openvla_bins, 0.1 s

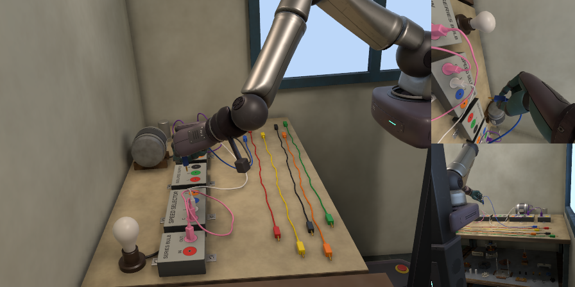R -74 37 968, -18 36 92, -96 12 -24, 1, tips 15 36 124, 17 59 126, 7 45 62, -10 43 56, -22 42 51. Base. Camera 580, -8 -91 -40

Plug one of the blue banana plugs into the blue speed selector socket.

125 136 132 128 126 130 0 128 128 128 128 128 128 128 128 128 128 128 128 128 128 128 128 128 128
